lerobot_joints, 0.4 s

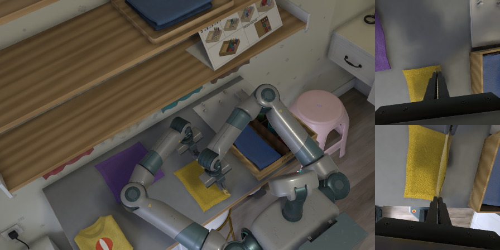R joints 119 1 -94 111 -61 88 -74, 387 60 73, -1 -20 -98, 0 -98 20, 4. L joints 101 28 -84 99 -75 88 -107, 589 55 72, 0 -21 -98, 0 -98 21, 4. Torso joints 548. Base. Camera -320 573 1588, 55 -30 -78, -57 -82 -8
{"right_j1.pos": 118.6, "right_j2.pos": 1.1, "right_j3.pos": -94.3, "right_j4.pos": 111.4, "right_j5.pos": -60.6, "right_j6.pos": 87.9, "right_j7.pos": -74.0, "right_grip.pos": 3, "left_j1.pos": 101.4, "left_j2.pos": 28.3, "left_j3.pos": -84.4, "left_j4.pos": 99.5, "left_j5.pos": -74.8, "left_j6.pos": 87.6, "left_j7.pos": -107.4, "left_grip.pos": 3, "t1.pos": 548.1, "forward.pos": 0.0, "left.pos": 0.0, "turn_left.pos": 0.0}

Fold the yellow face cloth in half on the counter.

{"right_j1.pos": 118.4, "right_j2.pos": -7.0, "right_j3.pos": -96.1, "right_j4.pos": 103.3, "right_j5.pos": -59.5, "right_j6.pos": 90.8, "right_j7.pos": -75.4, "right_grip.pos": 0, "left_j1.pos": 98.4, "left_j2.pos": 35.5, "left_j3.pos": -82.6, "left_j4.pos": 102.5, "left_j5.pos": -74.8, "left_j6.pos": 85.0, "left_j7.pos": -111.5, "left_grip.pos": 0, "t1.pos": 547.7, "forward.pos": 0.1, "left.pos": 0.1, "turn_left.pos": 0.0}
